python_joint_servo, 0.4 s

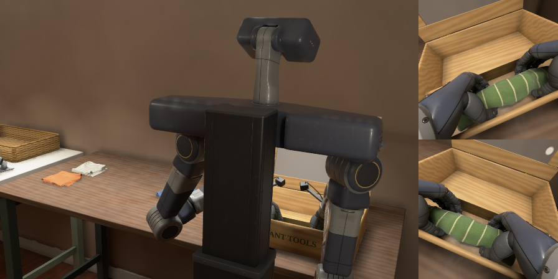R joints 46 -5 -60 116 7 -83 23, 382 -51 860, -18 38 -91, 98 0 -19, 42, tips 14 20 125, 21 83 126, 4 71 125, -13 81 122, -27 85 109. L joints 74 23 -104 117 20 -77 49, 383 58 860, -18 -38 -91, -98 0 19, 41, tips 15 -19 125, 21 -82 125, 4 -69 125, -13 -79 122, -28 -84 109. Torso joints 604. Base. Camera -945 -348 1538, 86 44 -25, 46 -89 2
right.servo_j([0.804, -0.083, -1.051, 2.031, 0.120, -1.453, 0.409])
right.gripper.move(0.042)
right.move_thumb(0.014, 0.020, 0.125)
right.move_index(0.021, 0.083, 0.126)
right.move_middle(0.004, 0.071, 0.125)
right.move_ring(-0.013, 0.081, 0.122)
right.move_little(-0.027, 0.085, 0.109)
left.servo_j([1.293, 0.397, -1.816, 2.035, 0.353, -1.337, 0.848])
left.gripper.move(0.041)
left.move_thumb(0.015, -0.019, 0.125)
left.move_index(0.021, -0.082, 0.125)
left.move_middle(0.004, -0.069, 0.125)
left.move_ring(-0.013, -0.079, 0.122)
left.move_little(-0.028, -0.084, 0.109)
torso.move(0.604)
base.move(0.000, 0.000, 0.000)

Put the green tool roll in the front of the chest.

right.servo_j([0.803, -0.075, -1.058, 2.054, 0.117, -1.460, 0.412])
right.gripper.move(0.072)
right.move_thumb(0.016, 0.000, 0.123)
right.move_middle(0.004, 0.093, 0.124)
right.move_ring(-0.012, 0.086, 0.122)
left.servo_j([1.277, 0.393, -1.796, 2.056, 0.342, -1.352, 0.846])
left.gripper.move(0.073)
left.move_thumb(0.016, 0.000, 0.124)
left.move_middle(0.004, -0.096, 0.124)
left.move_ring(-0.013, -0.086, 0.122)
left.move_little(-0.028, -0.085, 0.109)
